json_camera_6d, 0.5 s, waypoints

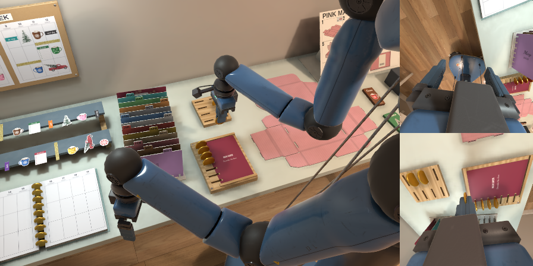R 72 -52 1236, -3 64 77, 34 73 -59, 4. L -161 210 891, -3 64 76, 17 -75 64, 94. Base. Camera 1035, 3 -64 -77
{"right": {"position": [0.072, -0.052, 1.236], "rotation": [0.938, -0.248, 0.240, 0.344, 0.728, -0.593], "gripper": 0.004}, "left": {"position": [-0.161, 0.210, 0.891], "rotation": [-0.986, -0.147, 0.083, 0.166, -0.751, 0.639], "gripper": 0.094}, "base": [0.000, 0.000, 0.000]}

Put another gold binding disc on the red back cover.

{"right": {"position": [0.045, 0.058, 1.171], "rotation": [0.941, -0.239, 0.241, 0.338, 0.726, -0.599], "gripper": 0.000}, "left": {"position": [-0.161, 0.210, 0.891], "rotation": [-0.986, -0.147, 0.083, 0.166, -0.751, 0.639], "gripper": 0.094}, "base": [0.000, 0.000, 0.000]}
